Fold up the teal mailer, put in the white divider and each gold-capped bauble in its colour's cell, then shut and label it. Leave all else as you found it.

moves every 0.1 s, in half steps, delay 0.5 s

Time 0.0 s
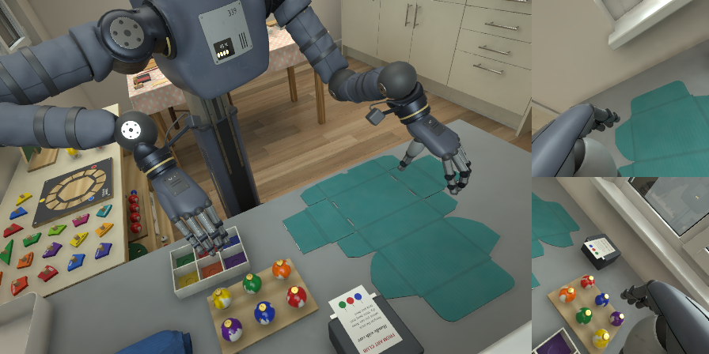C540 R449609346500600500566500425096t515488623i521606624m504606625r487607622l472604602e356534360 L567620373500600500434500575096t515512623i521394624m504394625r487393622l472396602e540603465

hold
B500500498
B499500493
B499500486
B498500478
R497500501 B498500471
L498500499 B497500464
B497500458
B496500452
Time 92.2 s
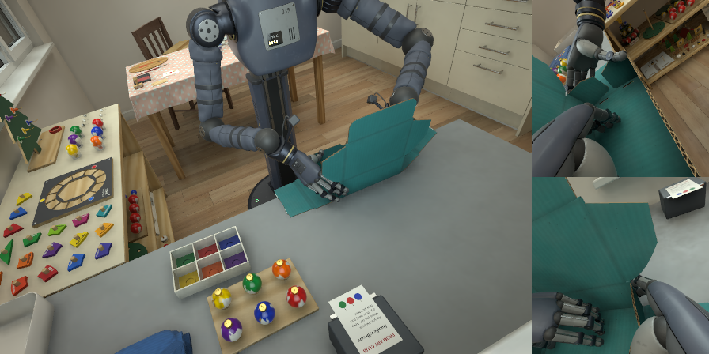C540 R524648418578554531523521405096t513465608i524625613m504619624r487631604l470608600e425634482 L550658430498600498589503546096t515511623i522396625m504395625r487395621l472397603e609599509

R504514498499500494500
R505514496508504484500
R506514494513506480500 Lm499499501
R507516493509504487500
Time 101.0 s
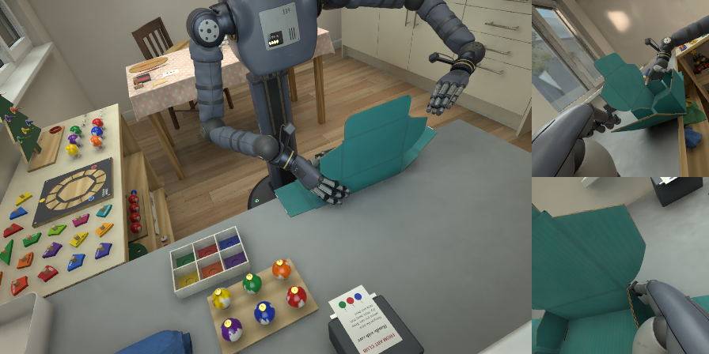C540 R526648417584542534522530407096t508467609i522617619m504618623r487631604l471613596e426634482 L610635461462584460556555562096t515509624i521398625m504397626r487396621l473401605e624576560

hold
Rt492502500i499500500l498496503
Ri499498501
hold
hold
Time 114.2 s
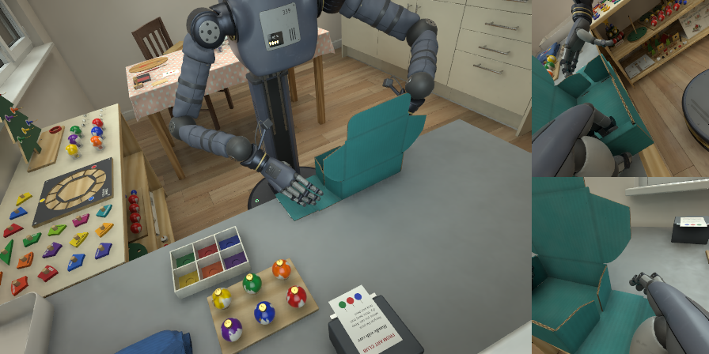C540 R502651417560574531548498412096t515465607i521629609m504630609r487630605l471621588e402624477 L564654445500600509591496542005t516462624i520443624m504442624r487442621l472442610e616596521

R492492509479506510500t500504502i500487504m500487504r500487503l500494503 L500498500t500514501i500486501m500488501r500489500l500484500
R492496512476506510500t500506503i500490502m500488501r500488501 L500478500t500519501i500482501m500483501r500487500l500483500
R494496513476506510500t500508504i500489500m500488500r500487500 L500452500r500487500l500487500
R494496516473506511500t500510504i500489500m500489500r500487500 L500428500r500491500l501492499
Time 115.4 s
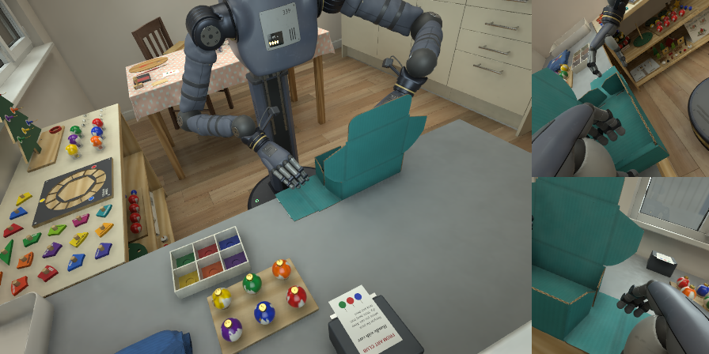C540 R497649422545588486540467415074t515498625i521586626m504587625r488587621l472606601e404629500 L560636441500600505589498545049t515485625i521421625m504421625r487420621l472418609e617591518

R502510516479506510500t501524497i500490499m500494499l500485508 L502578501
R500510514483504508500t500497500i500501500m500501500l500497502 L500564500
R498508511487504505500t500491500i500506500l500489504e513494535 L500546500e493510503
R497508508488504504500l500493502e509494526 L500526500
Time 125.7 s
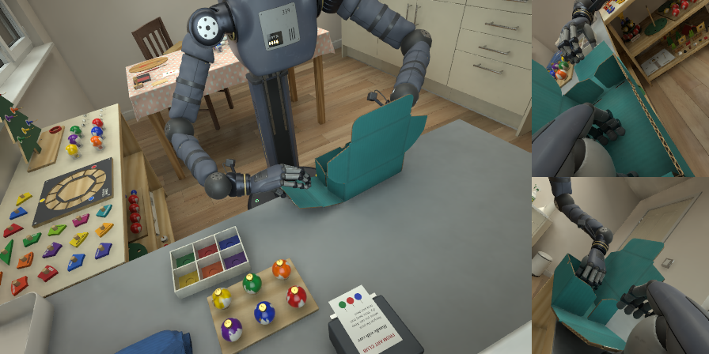C540 R496642406562578505578438506061t516509625i521585626m504586625r488586621l472588609e400615460 L552657433499600499587501550050t515486625i521421626m504421625r487420621l472418609e610601513

R580478539503524524500
R572484532503518514500 Li500501499
R533474512
R482460488t501501501
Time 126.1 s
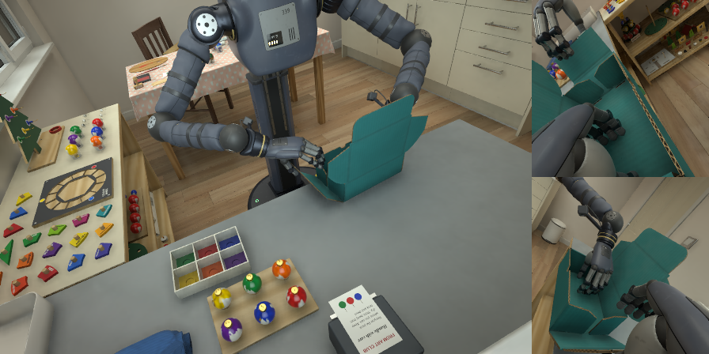C540 R508631414535594498594465496061t515509625i521585626m504586625r488586621l472588609e401607448 L552657433500600499587501550050t515486625i521421626m504421625r487420621l472418609e610601513

R429464462500496493500 Li500499500
R395478444498490484500
R376496433499486480500e379454547 L499524504t500497500
R372512428498486477500e394458557
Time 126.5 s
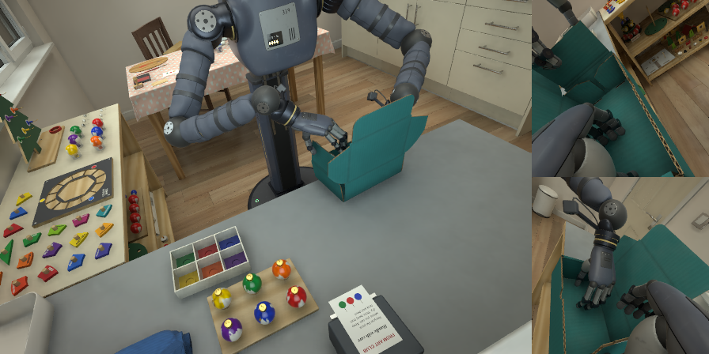C540 R523626423521598496596479482062t515508624i521585626m504586625r488586621l472588609e416610442 L553657433500600499587501550049t515485624i521421625m504421625r487420621l472418609e610601513

R383532431499484473500t500499500e426480559
R395550434498484470500e464510553 Li500498501
R414560445498484470500
R434558455499486473500 L499526504
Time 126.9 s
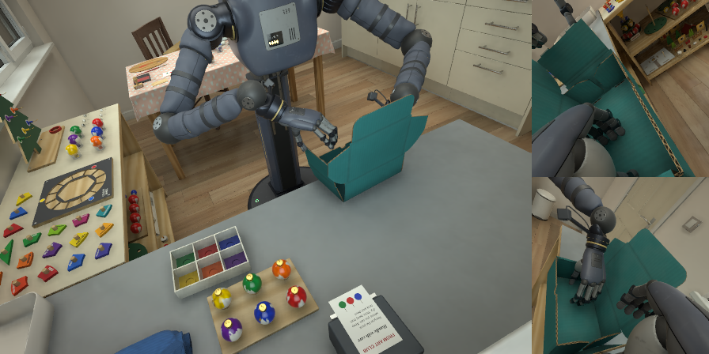C540 R506619415528596496595472486062t515509625i521585626m504586625r488586621l472588609e396601447 L553657433500600499587500550049t515485624i521422625m504421625r487420621l472418609e610601513

R466540472501490481500
R491518489 Li500497500
hold
Lt500497500i500496500
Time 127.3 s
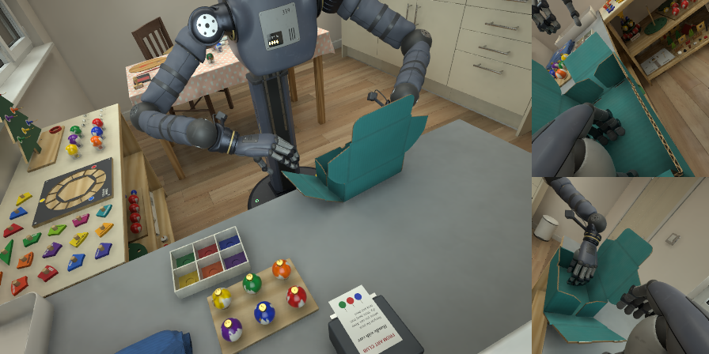C540 R482626401547588499588453497062t515508625i521585626m504586625r488586621l472588609e387602458 L553657433500600499587500550049t515485624i521422625m504421625r487420621l472418609e610601513

R504506498t500498500i500502500m500502500r500502500l500502499 Lt500498501
R506528499500500500500
R512554503499500497500 Li501496501
R525570510500500493500
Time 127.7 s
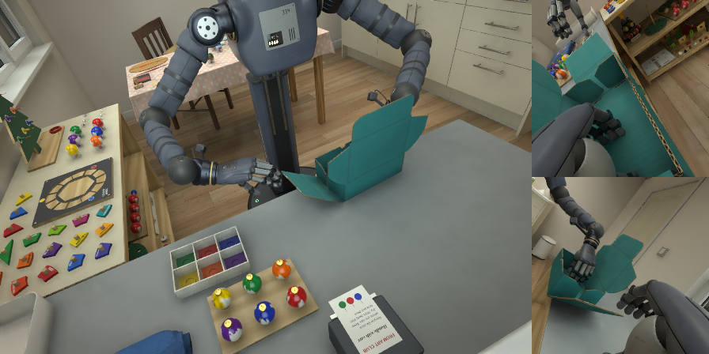C540 R476632397557582502582443502062t515508625i521585626m504586625r488586621l472588609e389606459 L553657433500600499587501550049t515485624i521422625m504421625r487420621l472418609e610601513

R536568515501498488500
R547526520502496487500 Li500498500
R556480524500492486500e519514501 Li500499500
R563458528501488488500
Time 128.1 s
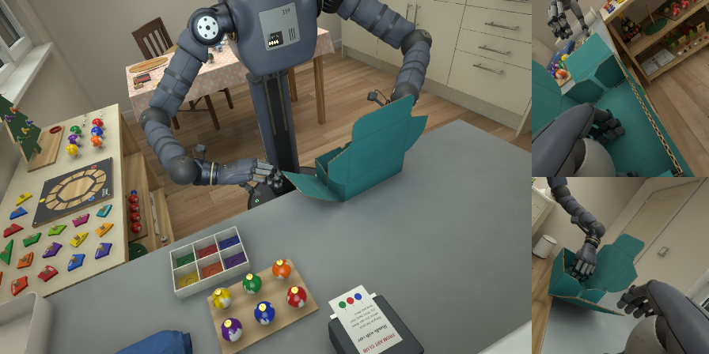C540 R476636397557582502582443502065t515507625i521587626m504587625r488587621l472590609e391608460 L553657433500600499587500550050t515486624i521420625m504421625r487420621l472418609e610601513

R570460533502486494500
R576468534501484498500
R577478535501484503500
R579490536501486503500 Lt499497500
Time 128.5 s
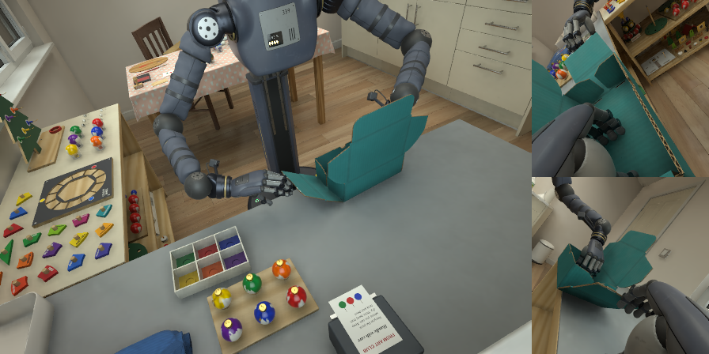C540 R485644401564577503577436504066t515507625i521587626m504587625r488587621l472590609e398615462 L553657433500600499587501550050t515486625i521420626m504421625r487420621l472418609e610601513

R579500536501488503500
R576514537497490508500e537508481 Li500500499
R570528535497492515500
R555540525494494523500
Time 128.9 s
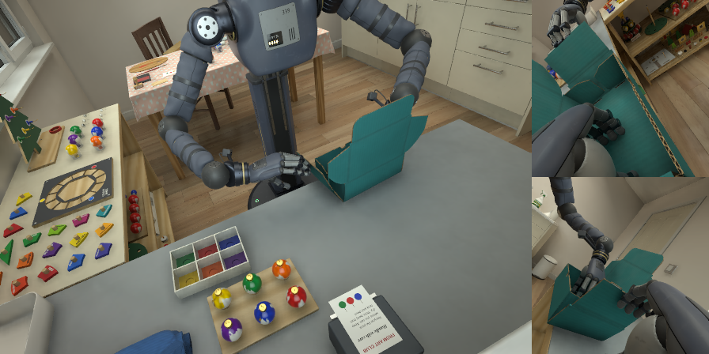C540 R499636409566574510574433512066t515507625i521587626m504587625r488588621l472590609e403616458 L553657433500600499587501550050t515486625i521420626m504421625r487420621l472418609e610601513

R540546515493496529500
R523534506494498523500i501502500 Lt500497500i500501501
Ri500501500
hold
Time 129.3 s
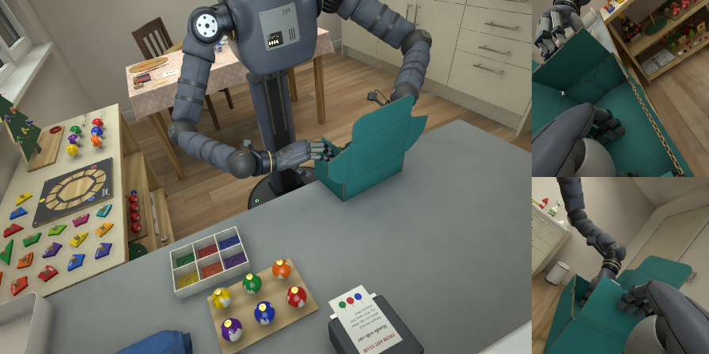C540 R515637418561578515575437519065t515507625i520585626m504587625r488588621l472590609e411618454 L552657433500600499587500550050t515486624i521420625m504421625r487420621l472418609e610601513

Ri500499500
hold
R502504497499498502500t500503500i500498500m500496500r500496500l500495501
R506516502495494518500t500504500i500496500m500495500r500495500l500493501 Lt500496500
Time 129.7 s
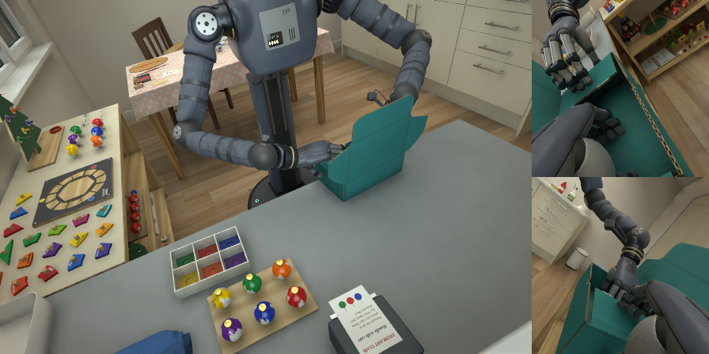C540 R522644421548587513584451523066t515506625i521588626m504588625r488588621l472590609e415617451 L552657433500600499587500550050t515486624i521420625m504421625r487420621l472418609e610601513

R510528507491492535500t500504500i500496500r500495500l500494500
R507532507488490543500t500504500i500496500m500501500r500495500l500496500
R504530505486490542500t500499500i500495500r500495500l500496500
R499526502486492539500t500499500i500500499m500499500r500500501l500498500 Li500500499
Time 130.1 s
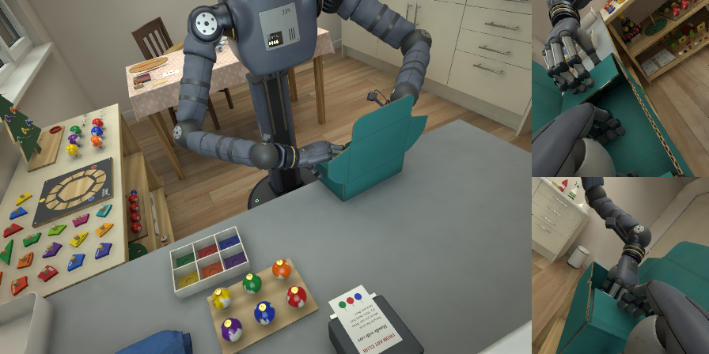C540 R522644421548587513584451523066t515506625i521588626m504588625r488587621l472590609e415617450 L552657433500600499587501550050t515486624i521421626m504421625r487420621l472418609e610601513

R496524502488494535500t500506500i500498500m500496500r500499500
R494520501489496531500i500498500 Lt500496501
R496514499489496527500t500507499i500496500m500497500r500499500l500499500
R494510498494496520500t500506499i500495500m500496500r500499500l500497500 Li500500501
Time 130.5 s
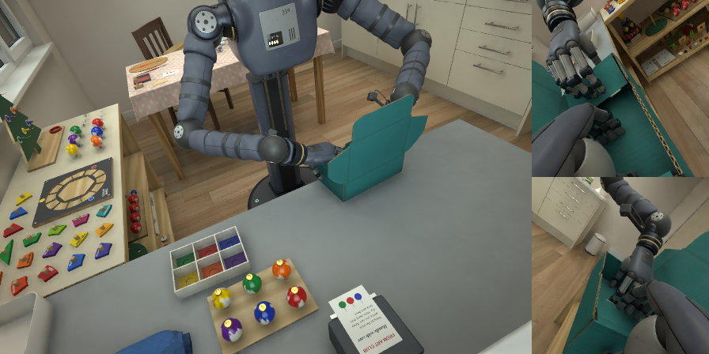C540 R522649422525596509591474531058t515511625i521583626m504586625r488581621l473582609e420613443 L552657433499600499587501550050t515486624i521421626m504421625r487420621l472418609e610601513

R491506499497496512500t500505500i500495500m500496500l500496500
Rt500504500i500495500m500496500
Rt500504500i500495500m500496500r500499500l500497500
Rt500504499i500494499m500496499l500497500 Lt500497500
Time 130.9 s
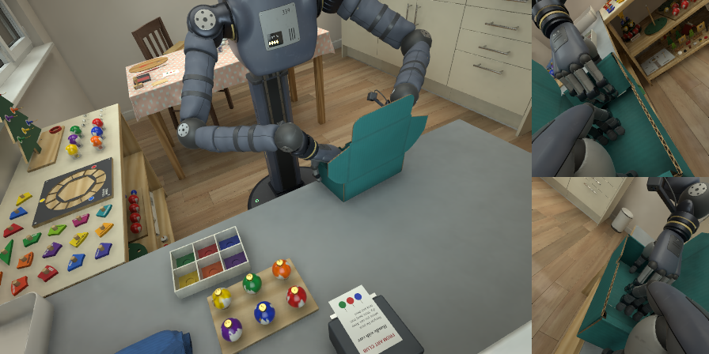C540 R520653423501600500593500536051t515516625i521581625m504583625r487580621l473580609e425609438 L553657433500600499587500550050t515486624i521421625m504421625r487420621l472418609e610601513

Rm500496499l500497500
Rt500503500i500495500m500496500r500499500l500497500
hold
Rt500502500i500495500m500497500l500498500 Li500499500
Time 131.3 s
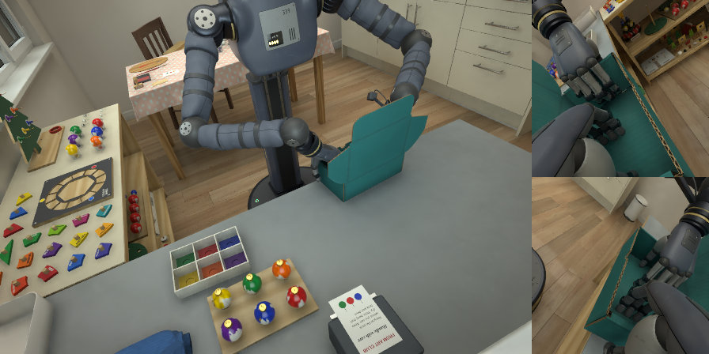C540 R518654423493600497592507538042t516522624i521577625m504579625r487580621l473576609e426609437 L553657433500600499587500550050t515485625i521421626m504421625r487420621l472418609e610601513

Rt500503499i500495499m500496499r500499500l500497500
Ri500495499
Rt500504499i500495499m500496499l500498500
Rt500505500r500499500
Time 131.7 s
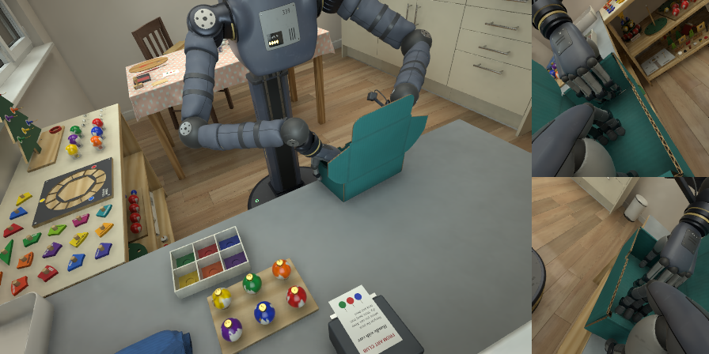C540 R518654423493600497592507538034t516525624i521574625m504576625r487579621l473573609e426609437 L553657433500600499587501550050t515486624i521421626m504421625r487420621l472418609e610601513

Rt500506499i500495499
Rt500507499i500494499m501497500r500499500l500499500
Rt500508498i500494499r500498500l500498500
Rt501510498i500494499m500497500
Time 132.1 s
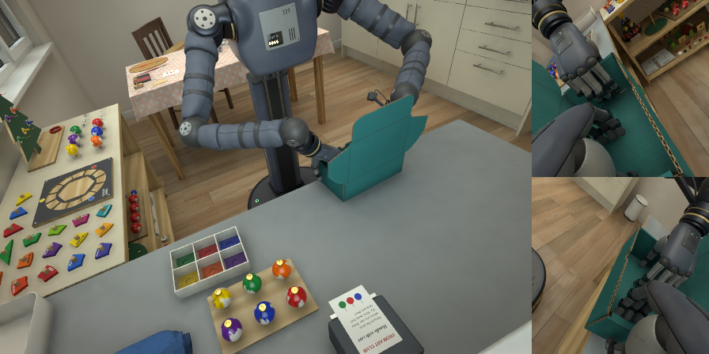C540 R518654423493600497592507538030t516527623i521571625m504573625r488578622l473570609e426609437 L553657433500600499587501550050t515486624i521421625m504421625r487420621l472418609e610601513

Rt501511497i500494499m500496499r500498500l500498500
Rt501513497i499493499r500498500
Rt501514496i499492498m500496499r500498500 Li500498500
Rt501515495i500491498m500496499r500498500l500499500
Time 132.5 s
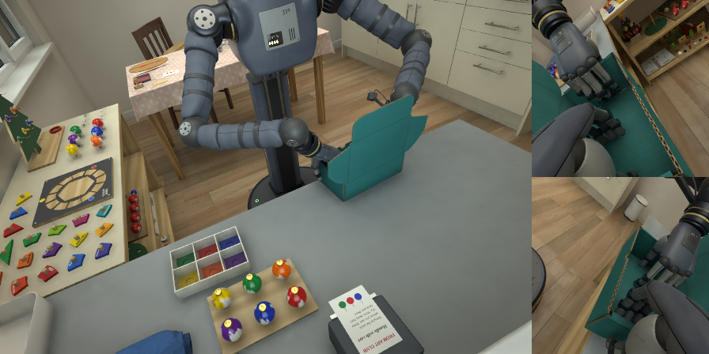C540 R518654423493600497592507538026t516529623i521568625m504571625r488577622l473569609e426609437 L553657433500600499587501550050t515486624i521421625m504421625r487420621l472418609e610601513

R502502497502498497500t502517495m500495499r500498500
R499500497507496490500t502518495i500490498r500497500
R497498498507496486500t502519494m500495499l500499500
R497498498507498486500t502520493i499489497m500494499r500497499l500498500
R498498496507500486500t502520493i499487496m500493498r500497499
R499498494505500489500t502521492i499486496
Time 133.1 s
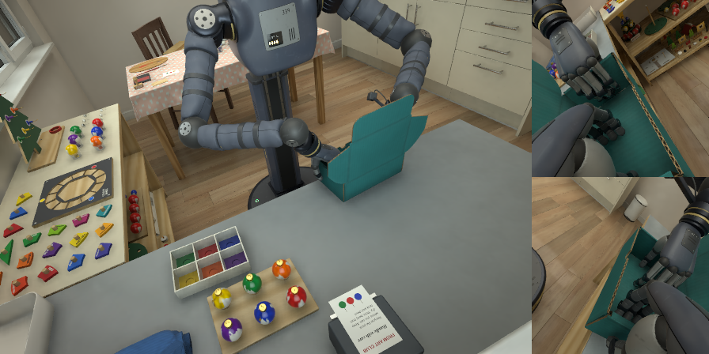C540 R518654423494600497592507539024t516529623i521567625m504569625r488573622l473566609e426609437 L553657433500600499587500550050t515486624i521421625m504421625r487420621l472418609e610601513

R498498496503500492500t502522492m500493498
Rt503523492i500485496m500492498r500498500l500498500
Rt503524491m501492497
Rt503525490i499484495m501491497l500497499
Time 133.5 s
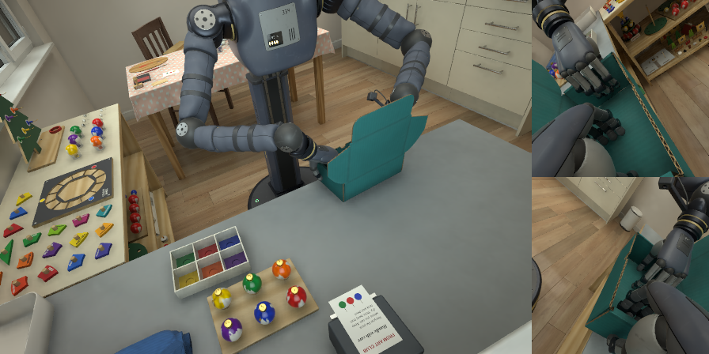C540 R517654423503600502591496541021t516532623i521567625m504568625r488570621l473565609e422610439 L553657433500600499587500550050t515486624i521421625m504421625r487420621l472418609e610601513

R504498498t503525489i499485495r500498500l500497499
Rt503526489i499485495m500493498
R506498499502500501500t503527488r500498500l501498500
R507502500501500506500t503527487i500487495m500495498r500498500l501498500
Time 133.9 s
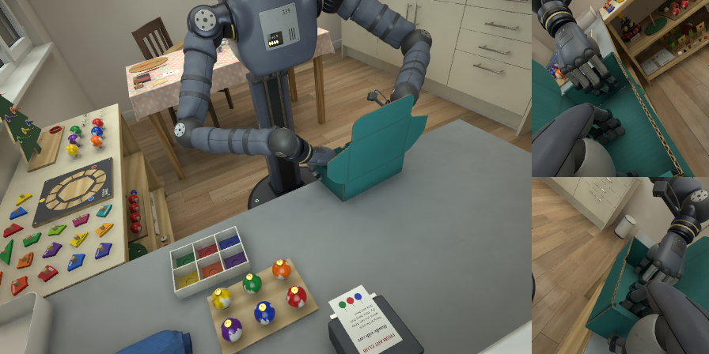C540 R517654423508600503591491540016t516534623i521564625m504566625r488567621l473565610e421610440 L553657433500600499587500550050t515486624i521421625m504421625r487420621l472418609e610601513

R506506502499500512500t503527487i500487495m500495499r500498500l501498500
R508508503498500513500t503528487r500498500l500497500 Li500497500
R509514501500500514500t503528486i499486495m500495499r500497500
R509518501500500514500t504530484i499485494m500495498
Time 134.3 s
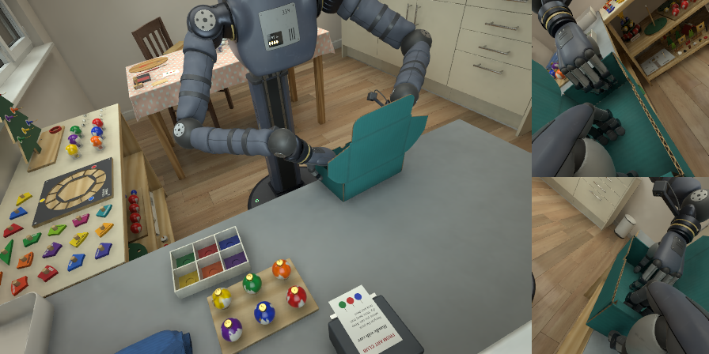C540 R516654422508600503591492540007t516537622i521559624m504561624r488565621l473562609e421610440 L552657433500600499587500550050t515486624i521421625m504421625r487420621l472418609e610601513

R508522503501500513500t504531484m500495498r500497499l500497499
R506524502502500511500t504532483r500497499 Li501499501
R506528502505500511500t504533482i498483492m501493497l499499500 Lt501496500
Rt504534481m501492497
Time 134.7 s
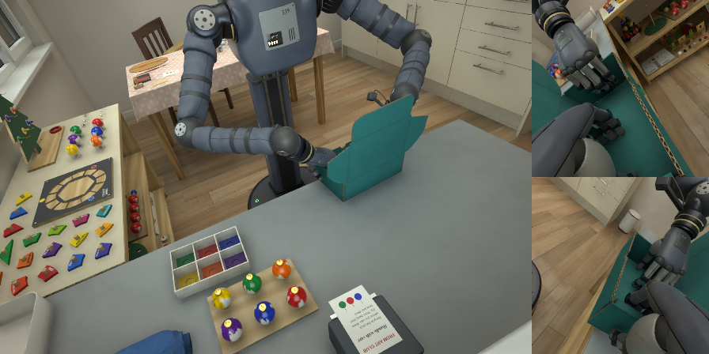C540 R516654422500600502592499540004t516539622i521557624m504559624r488563621l473561609e423609438 L552657433500600499587500550050t515486624i521420625m504421625r487420621l472418609e610601513

hold
Rt505536479i499482492r500498500l500498500
Lt502496501
Rt505538478i498481491m500492497 L502524504
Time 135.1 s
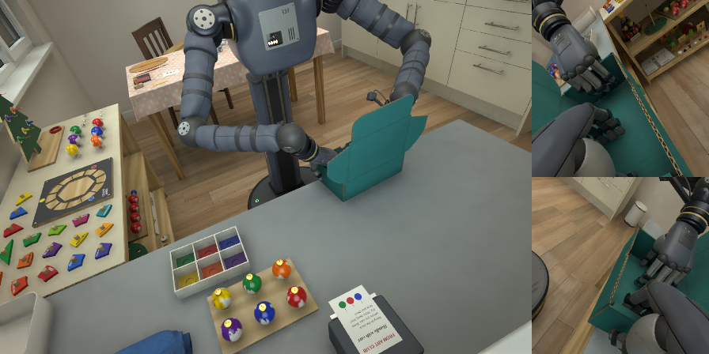C540 R516654422493600502591505540004t516538622i522556624m504558623r488560620l473559608e427608437 L552657433500600499587500550051t514486624i521420625m504421625r487420621l472418609e610601513

R503520502r500497499l500498500 L502518504
R499512502 L501512503
R487510498502506504500 L488510492501506503500i500500499
R467510495501512503500 L472510481501512503500i500501499
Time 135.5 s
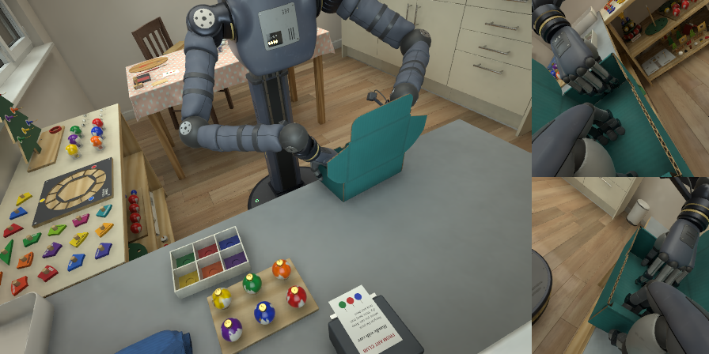C540 R516655422492600503591506540003t517538622i523556624m505557623r488559620l473559609e427608437 L552657433500600498587501550051t514486624i521420626m504421625r487420621l472418609e610601513

R452510492501516503500i498480490m500491496r501496499l500496499 L459508475501514503500
R447510489502516501500 L455508474499514502500t501493499
R463510490502512501500 L468508483498510503500t501493499
L486508493
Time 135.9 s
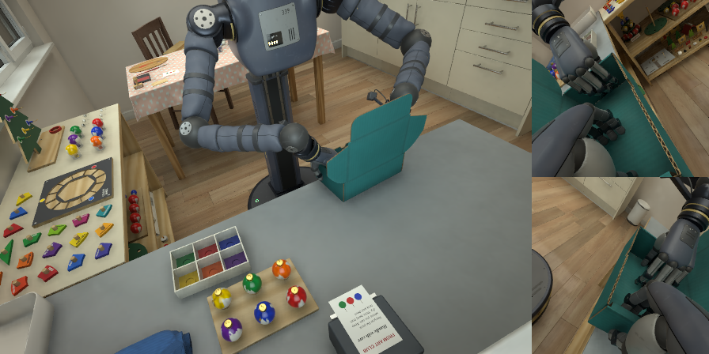C540 R516654422492600503591506540003t516538623i522556624m504558623r487559620l473559609e426608436 L552657433500600499587500549050t515485625i522419626m504421625r487420621l472418609e609602512

Lt501493499
L502508501
Lt499496499 B501500500
Lt499497500 B509500500
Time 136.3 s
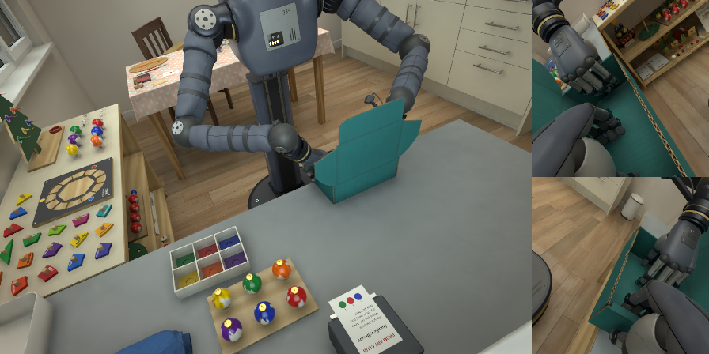C540 R508654421492600504595506532003t516539623i522556624m504558624r488559621l473559610e418607439 L545657428500600499591500541052t516488625i522420625m504421625r487420621l472418609e604603505

R497510498501502503500 Lt499498500 B523500500
B537500500
Rt505537478r500496499l501498499 Lt500501500 B544500500
L503508495502500501500 B540500500
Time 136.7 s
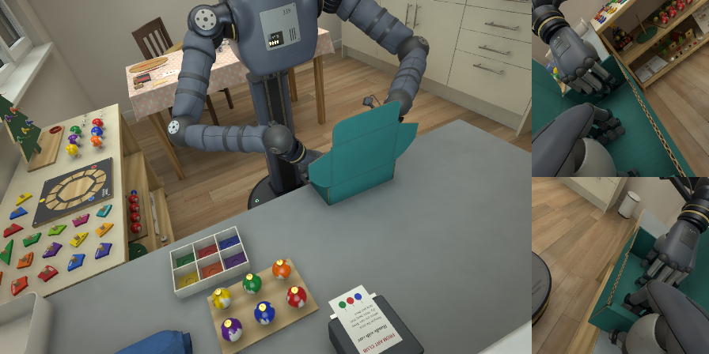C540 R508654421492600505595506531003t516539623i522556624m504558624r488559621l473559610e417607439 L544657428499600499592501540047t517483624i522420625m504421625r487420621l472418609e604603505

Lt497501500 B527500500
Lt496501501
Lt495502501
hold
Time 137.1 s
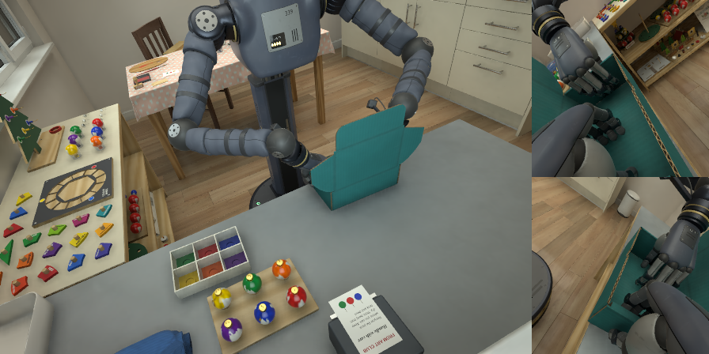C540 R511654411492600504595507531003t517539623i522556624m504558623r488559621l473558609e422607426 L548657418499600498592502540047t517482624i522420625m504421625r487420621l472418609e609603492

Rr501495498 Lt497503500
Lt498504500
hold
Lt498504500
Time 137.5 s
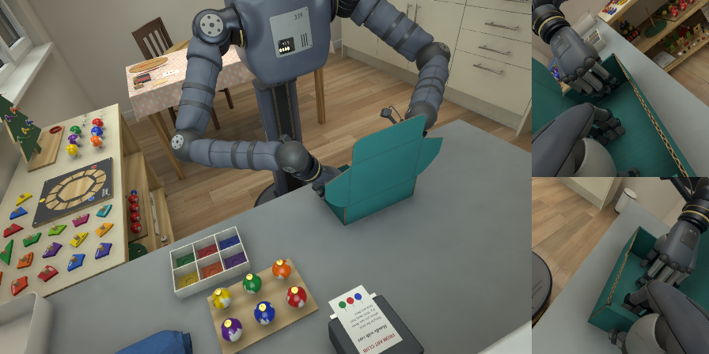C540 R515654402492600505595506531003t516539623i522556624m504558623r487559621l473559609e425607420 L551657408499600499592501540048t517483624i522420625m504421625r487420621l472418609e611603486

hold
Lt498505501
hold
R501502498500500500500 L501502498t498506501
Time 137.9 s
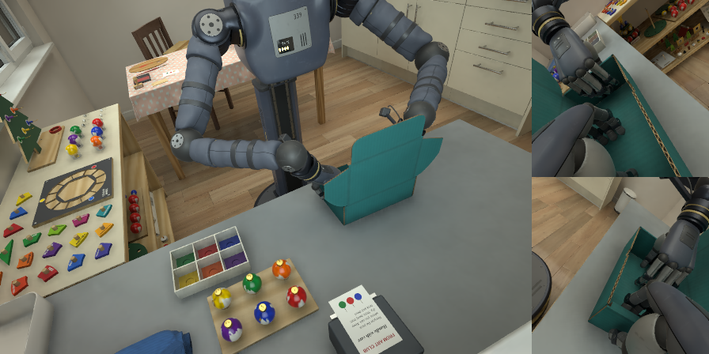C540 R515654402492600505595506531003t516539623i522556624m504558623r488559621l473559609e425607420 L551657409499600499592502540048t515484624i522420625m504421625r487420621l472418609e611603486

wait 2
Lt499504500
Rt504536480l500498500
Rt502518492i499490496m500495498r500498499l500499500 L502502501t501503499
R498502499t500499500i500501500m500501500r500501500l500501500 L502498501
Rt500498500i500502500m500502500r500502500l500502500
